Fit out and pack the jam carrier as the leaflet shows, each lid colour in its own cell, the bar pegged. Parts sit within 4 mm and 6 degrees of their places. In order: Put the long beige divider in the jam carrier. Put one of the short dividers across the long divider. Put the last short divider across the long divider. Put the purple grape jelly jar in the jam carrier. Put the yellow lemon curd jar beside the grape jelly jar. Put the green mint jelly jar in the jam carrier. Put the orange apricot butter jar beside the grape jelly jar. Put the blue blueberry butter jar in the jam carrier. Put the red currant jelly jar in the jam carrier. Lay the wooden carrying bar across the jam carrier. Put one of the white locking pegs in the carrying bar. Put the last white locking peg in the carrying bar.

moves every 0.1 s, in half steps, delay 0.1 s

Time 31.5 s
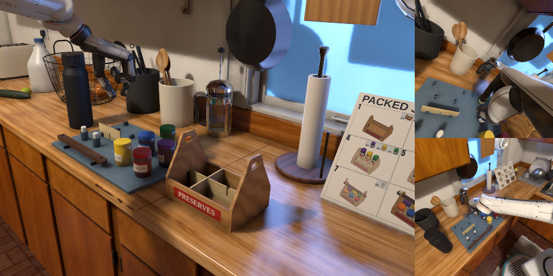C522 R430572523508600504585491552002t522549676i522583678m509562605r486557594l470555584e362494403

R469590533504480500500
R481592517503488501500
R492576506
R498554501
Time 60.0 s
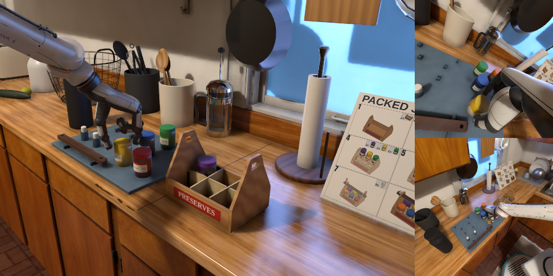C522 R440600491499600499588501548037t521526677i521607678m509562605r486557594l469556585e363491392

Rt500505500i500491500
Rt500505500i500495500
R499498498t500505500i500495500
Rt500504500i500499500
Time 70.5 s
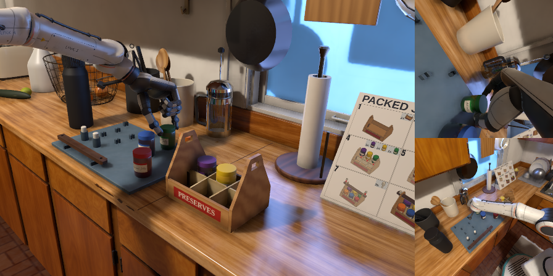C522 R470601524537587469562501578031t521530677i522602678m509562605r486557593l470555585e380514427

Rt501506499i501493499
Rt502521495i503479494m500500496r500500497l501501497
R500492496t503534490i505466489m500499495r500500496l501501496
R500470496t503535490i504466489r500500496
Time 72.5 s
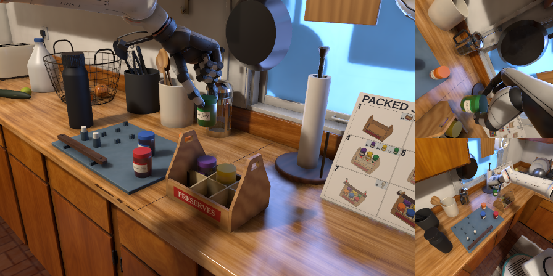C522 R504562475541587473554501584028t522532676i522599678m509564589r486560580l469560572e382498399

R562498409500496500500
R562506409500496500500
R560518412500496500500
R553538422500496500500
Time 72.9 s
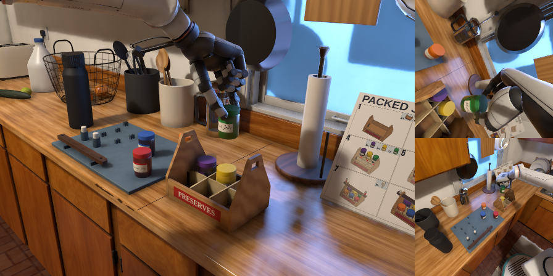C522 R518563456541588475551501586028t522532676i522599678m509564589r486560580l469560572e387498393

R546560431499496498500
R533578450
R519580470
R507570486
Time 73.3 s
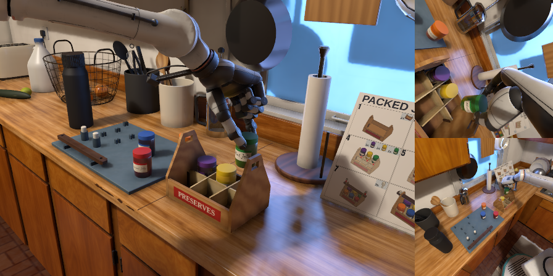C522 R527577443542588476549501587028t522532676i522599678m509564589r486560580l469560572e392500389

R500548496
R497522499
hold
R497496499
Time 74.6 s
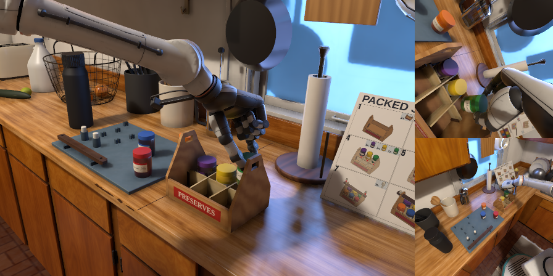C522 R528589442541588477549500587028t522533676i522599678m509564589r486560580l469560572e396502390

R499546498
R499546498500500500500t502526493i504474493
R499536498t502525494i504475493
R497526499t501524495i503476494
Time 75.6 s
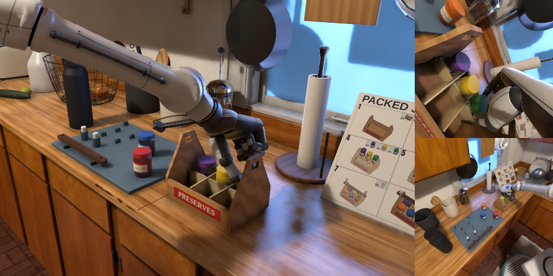C522 R528602442541588477549500587028t521533676i521599678m509564589r486560580l469560572e400505391

Rt500499500i500499500
Ri500501500
Rt500498500i500501500
Rt500498500i500502500
R499496498t500497500i500502500
R499482498t500495500i500506500m500498506r500500504l501497503
R497456499t500496500m500497510r500498505l500498504
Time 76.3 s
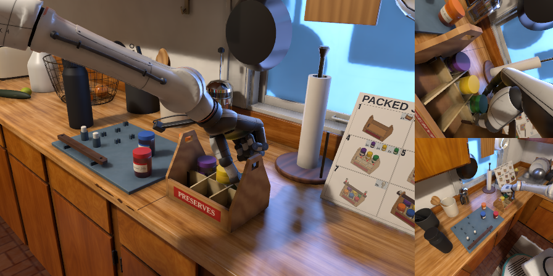C522 R528602442541588477549500587033t521529677i521602678m509564589r486560580l469560572e400505391

R495428502501502502500t500498500i500503500m500497511r500497510l501497508
R491408510502504504500m500500509l500500505
R484404527504510509500m500501506r500500505l501499503
R470416546508518514500m499501504r500500503l501500502
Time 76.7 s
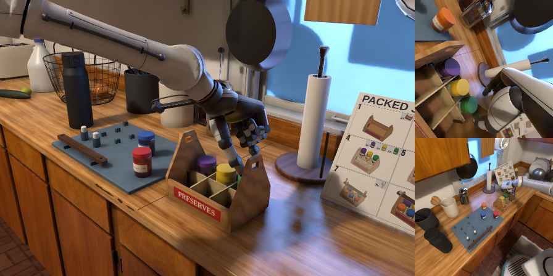C522 R528588443540589477550500586037t521526677i521607678m509561601r486557589l469556580e396503390

R460438564513522518500r500500503l501500502
R455460572513524520500r500500503l500500502
R455482572515526520500m500500501r500500502l500500503
R455494570517526519500
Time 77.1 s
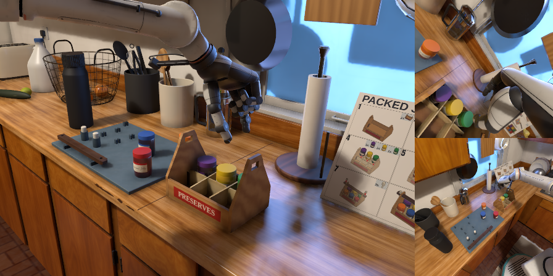C522 R520575456525595480563500578038t521526677i521607678m508562605r486557593l469556582e394503394

R455496570519526518500
R453496571519526518500l501499501
R453496571520526515500
R454498569520526515500
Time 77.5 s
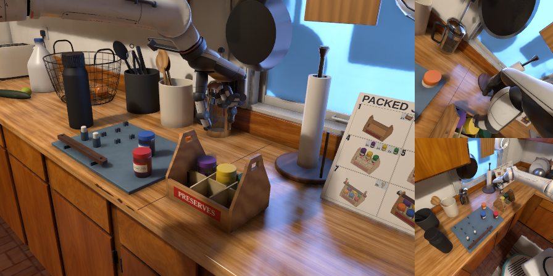C522 R509574473508599490578500563038t521526677i521607678m509562605r486557594l469556584e394504399

R453500567522526514500
R452500569523524512500
R452502569523524512500
R451508568523526512500
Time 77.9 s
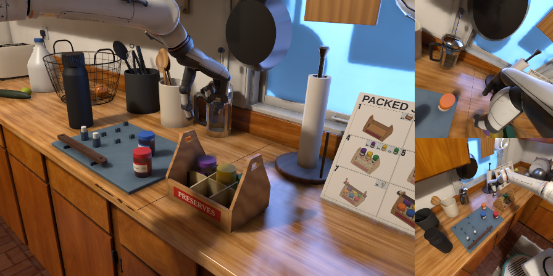C522 R499574489497600505589500547038t521526677i521607678m509562605r486557594l470555585e391504403

R455528561522524510500
R463554549518520507500
R475564533512512503500
R487556515507506501500
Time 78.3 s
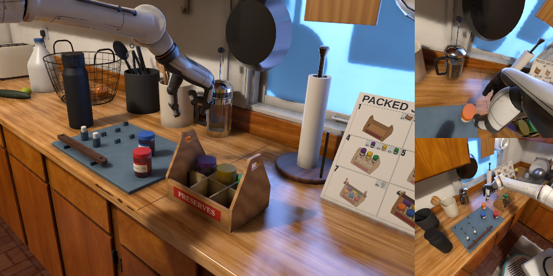C522 R489581504492597521595501530038t521526677i521607678m509562605r486557594l470555585e388504407

R496532502
R498512496502500499500
hold
hold
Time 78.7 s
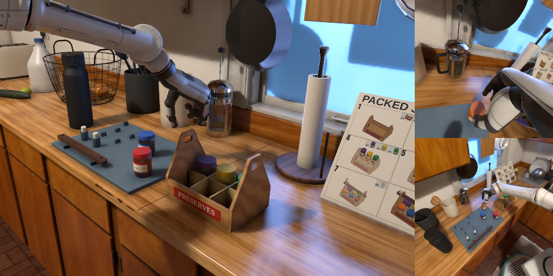C522 R488589506492597524596501528038t521526677i521607678m509562605r486557594l470555585e388505408

hold
R499522498500498500500
R498548501500496500500
R498554501
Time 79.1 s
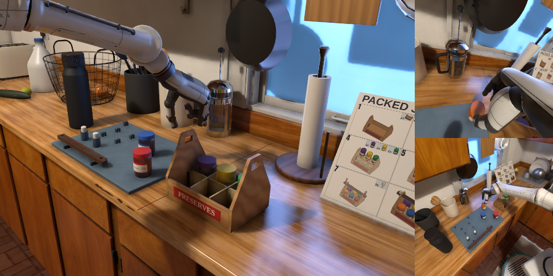C522 R488591506492597524596500528038t521526677i521607678m509562605r486557594l470555585e388505408

R499540498
R498520496
R498506496
hold
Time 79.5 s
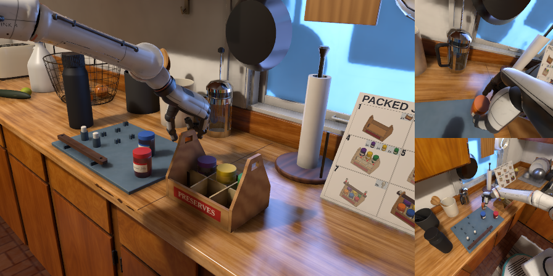C522 R488600507492597524596501529038t521526677i521607678m509562605r486557594l470555585e390507409

hold
Rt500503500i500496500
R499500498t500506500i500494500
Ri500494500
Rt500505500i500494500
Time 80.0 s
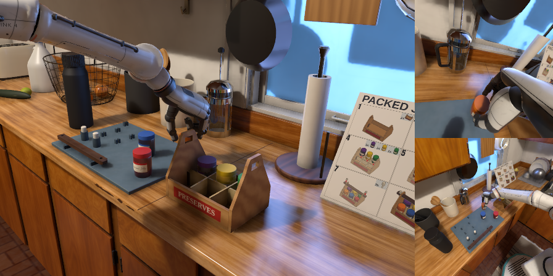C522 R488600507492597524596501529034t521528677i521604678m509562605r486557594l470555585e390507409

Rt500504500i500495500
Rt501507499i501491498m500500499r500500499l500500499
Rt502521495i503478494m500500496r500500496l500501497
R498494496t503534490i504466489m500500495l501501496
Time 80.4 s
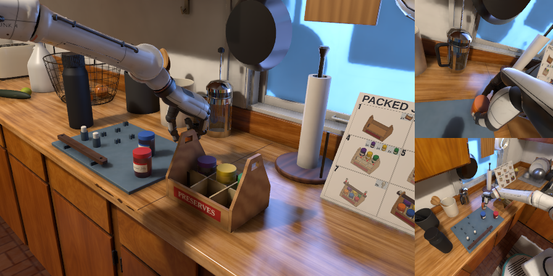C522 R488601507492597524596501529028t521532677i522600678m509562605r486557593l470555584e390507410

R498470496m500500495r500500496l501501496
R498442496t503534490i504466489m500500495r500500496l501501496
R501412493t503532491i505467490m500500496r500500496
R501398487t502530492i505469491m500500496r500501496l501501497
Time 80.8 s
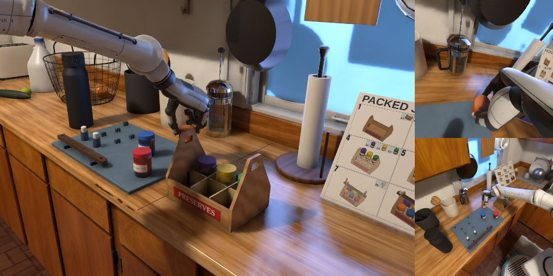C522 R487593506492597524596501529026t521533676i521599678m509562598r486557588l470557579e389506408

R501390478t502528493i505472492m500500496r500501496l500501497
R501392469t502526494i504474493m500500496r500501496l500501497
R504400455t501524494i503476494m500500496r500501496l500501497
R506410438t502523494m500501497l500501497
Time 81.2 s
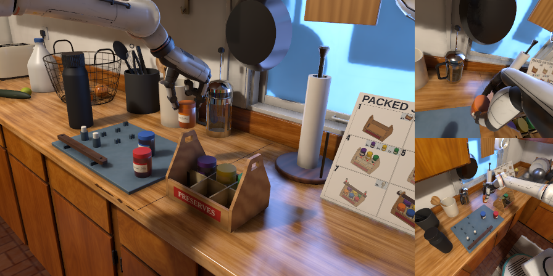C522 R488571502493597524596500529026t521533676i522599678m509562593r486558583l470558575e385501404

R506426421i503477494m500501497r499501498
R509446406t502522495m500502498r499502498
R509470397
R509486391
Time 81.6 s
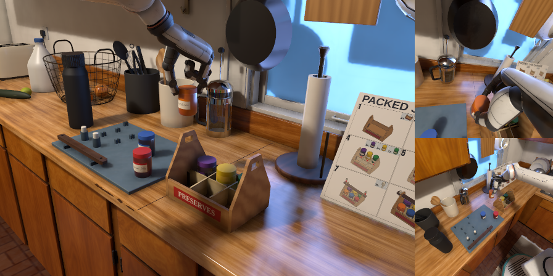C522 R489557485493597525596500529027t521533676i521599678m509564589r486560580l469559573e381496395

R510494389
R510498390
R508510396
R507528407
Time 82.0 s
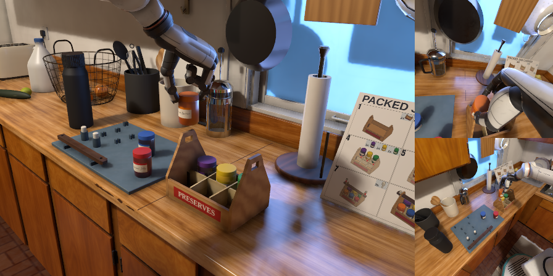C522 R491557461492597525596500529028t521533676i521599678m509564589r486560580l469559573e374492385

R505560441
R503588477
R498600496
R497594499
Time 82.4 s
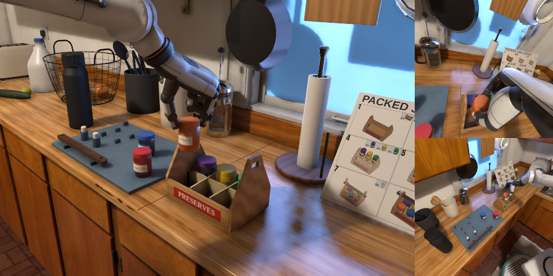C522 R492572451492597525596501530028t521533676i521599678m509564589r486560580l469559573e373491381

R497572499
R497548499
R497520499
hold
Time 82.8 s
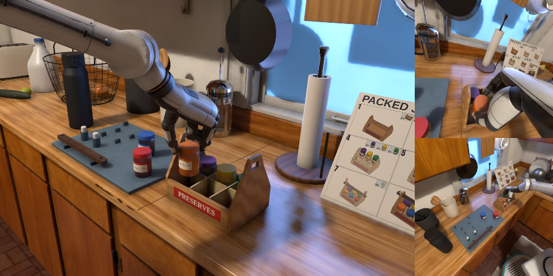C522 R492586451492597524596501529028t521533676i521599678m509564589r486560580l469559573e376492383

R499496498
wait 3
R497496499
hold
R497498499
Rt501523494r500501499
hold
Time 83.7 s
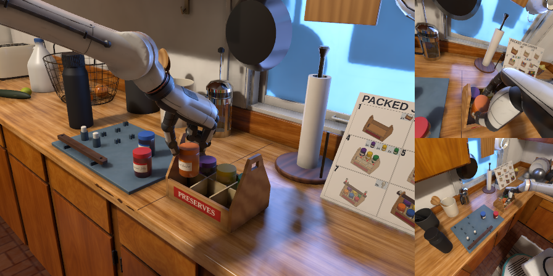C522 R492586451492597524596501529028t521533676i521599678m509564589r486560580l469559573e376492383

hold
R495504502
R493516503501498497500t502524494i503475493
R495534502
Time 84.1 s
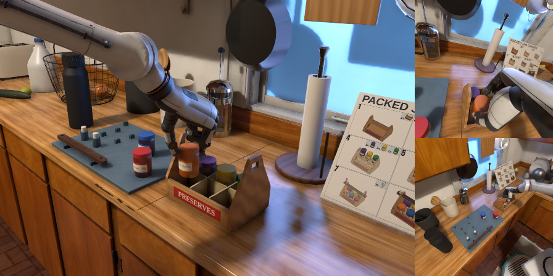C522 R492587451492597524596501529027t521533676i521599678m509564589r486561579l469559572e376492383

R497544499
R497548499
R499544498
R498534496500500500500
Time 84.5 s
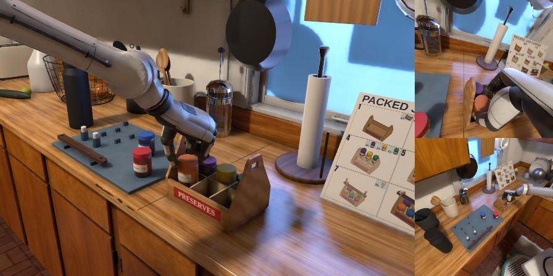C522 R491596452493597524595500530027t521533676i521599678m509564589r486561579l469559572e379493384

R498520496
R497506499
hold
hold
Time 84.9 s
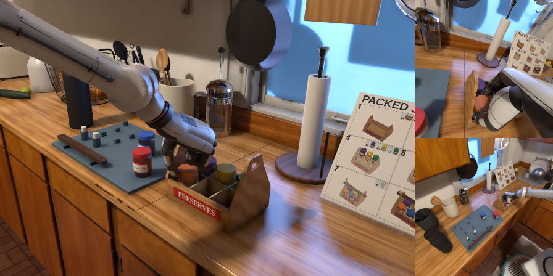C522 R491602452492597524595500530027t521533676i521599678m509564589r486561579l469559572e381494385

R499500498
Rt501518496i503482496
Rt500506499i501494499
R497498499t500499500i500501500
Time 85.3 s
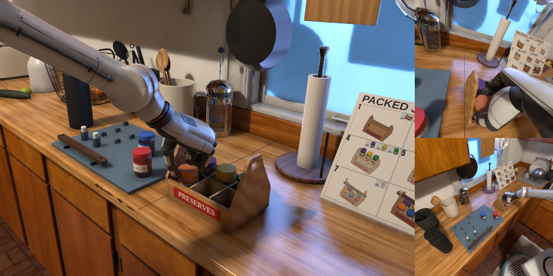C522 R491602452492597524595500530028t521533676i521599678m509564589r486561579l469559572e381494385

Rt500499500
Rt500498500i500501500
Rt500498500i500501500
R497492499t500494500i500505500m500499503r500499502l500499502
R497470499t501495500i501506500m500499508r500496504
R497440499t501497500m500497511r500497508l501497507
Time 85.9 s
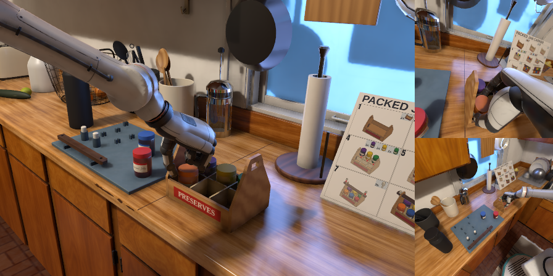C522 R491601452492597524595500530035t520527676i521605678m509563591r486560581l469559573e381494385

R495414502500496500500i500501500m500499510r500499506l501499504
R491400510498492501500m500500508r500500504l502497505
R483400525496482500500r500500503l501498504
R474408540495472498500m500500503r500500503l501498504
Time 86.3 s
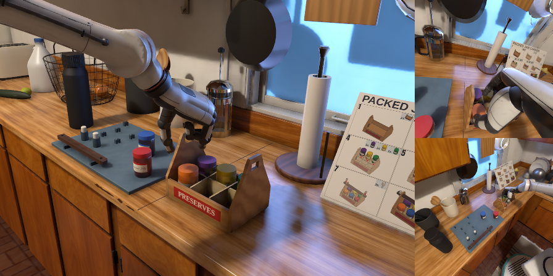C522 R490582454492597523594500534037t521526676i521607678m509562603r486557588l470555579e375492383

R468432547495466498500r500500503
R465458550495462498500r500500503l500500502
R464478553495462498500r500500503l500501502
R464490553495462498500
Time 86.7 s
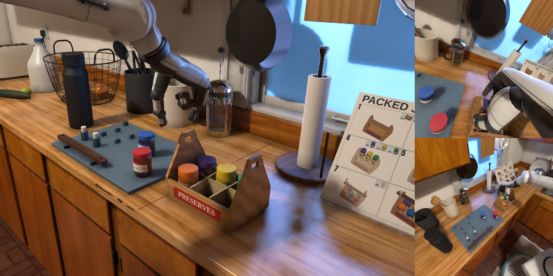C522 R483570464489598516582500557037t521526676i521607678m509562605r486557592l470554583e374492384

R463496554495462498500
R464498553496462495500r500500501
R464500553498464495500
R464500551498464496500
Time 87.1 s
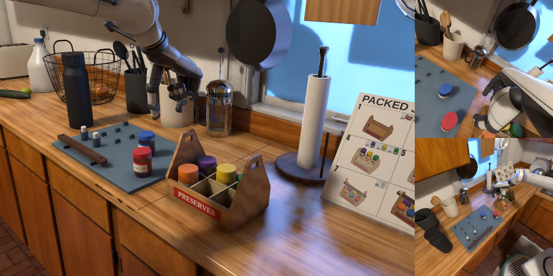C522 R476569476489599508563501578037t521526676i521607678m509562605r486557594l470555584e377493388

R464500551498464496500
R464498551498462495500
R464498551498462495500
R463498549500464496500
